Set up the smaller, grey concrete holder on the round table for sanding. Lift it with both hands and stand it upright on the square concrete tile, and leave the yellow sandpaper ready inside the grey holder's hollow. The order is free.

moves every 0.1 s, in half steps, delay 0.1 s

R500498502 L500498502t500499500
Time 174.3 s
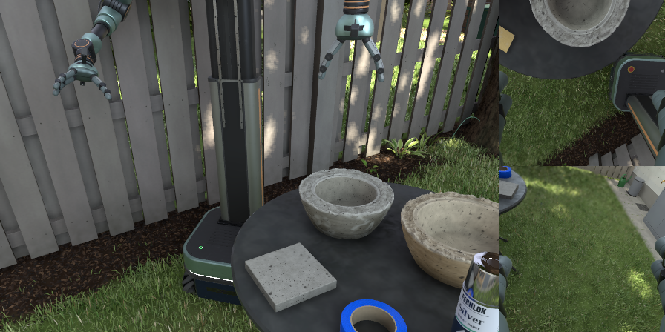C526 R367575540524537410411471464126t500425646i512574647m488574647e366520664 L561560498500600500404500529126t500575645i512426647m488426647e597480565

Lt500500499
Lt500487504
Lt500469508
Lt500468507
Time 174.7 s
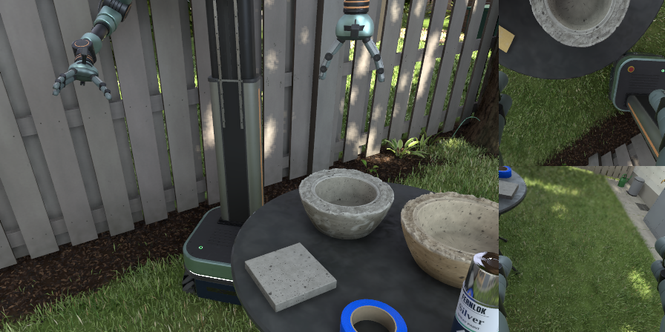C526 R367575540524537410411471464126t500425646i512574647m488574647e366520664 L561560498500600500404500529126t500568647i512426647m488426647e597480565

Lt500464502
Lt500462496
Lt500463492
Lt500465487
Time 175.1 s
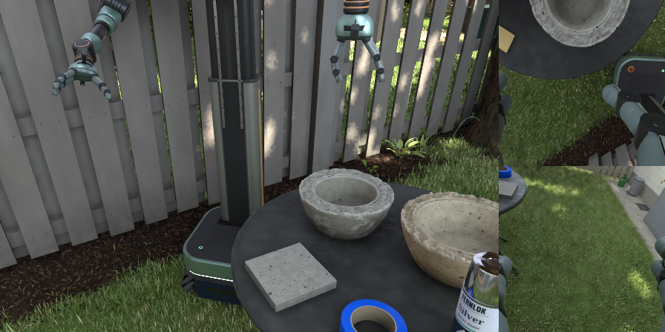C526 R367575540524537410411471464126t500425646i512574647m488574647e366520664 L561560498500600500404500529079t500522651i512426647m488426647e597480565

Lt500468482
Lt500471477
Lt500478476
Lt500486477
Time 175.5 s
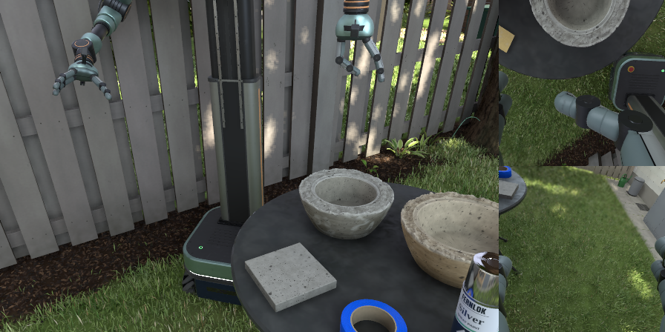C526 R367575540524537410411471464126t500425646i512574647m488574647e366520664 L561560498500600500404500529039t500482629i512426647m488426647e597480565

Lt500493482
Lt500497490
hold
L500496506t500500497
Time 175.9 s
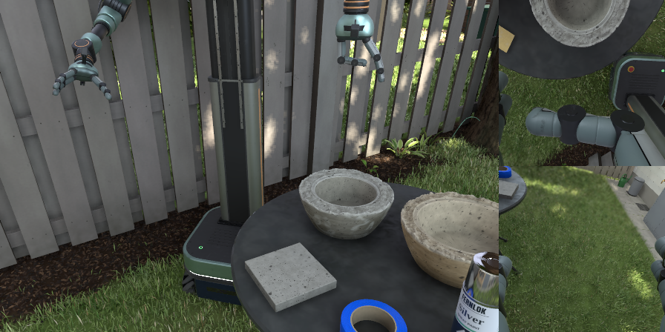C526 R367575540524537410411471464126t500425646i512574647m488574647e366520664 L561560498500600500404500529029t500472608i512426647m488426647e597480565

hold
L498496504t500500498
hold
hold
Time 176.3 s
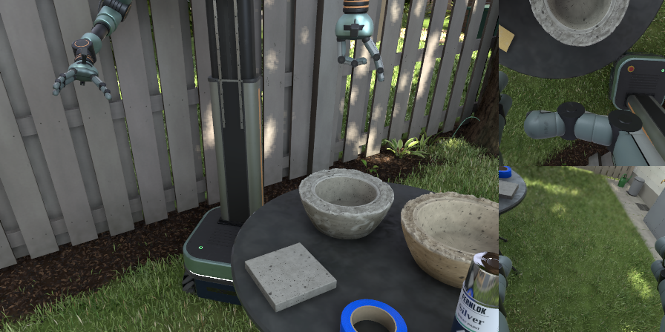C526 R367575540524537410411471464126t500425646i512574647m488574647e366520664 L561560499500600500404500528029t500472605i512426647m488426647e597477565

hold
L498498502500498502500
L494500502500494504500
L488502502500486508500
L480504503500480514500
